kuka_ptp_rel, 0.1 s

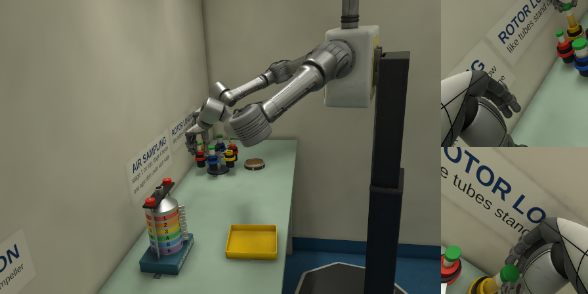R joints 63 32 -74 77 39 -54 59, 782 -75 1026, 0 0 -100, 98 22 0, 20, tips 15 31 134, 26 69 136, 6 67 135, -11 46 60. L joints 32 64 -52 120 35 -58 51, 600 278 1052, 0 -1 -100, -96 28 0, 49, tips 13 -18 134, 25 -83 135, 7 -84 136, -11 -43 71. Torso joints 924. Base. Camera -153 1537 1589, 43 -84 -33, -90 -44 -8

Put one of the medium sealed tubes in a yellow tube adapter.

R: PTP_REL {A1 -0.88, A2 -0.47, A3 -0.06, A4 -0.97, A5 -0.93, A6 1.12, A7 0.09}
R: GRIP(5.3)
L: GRIP(49.1)
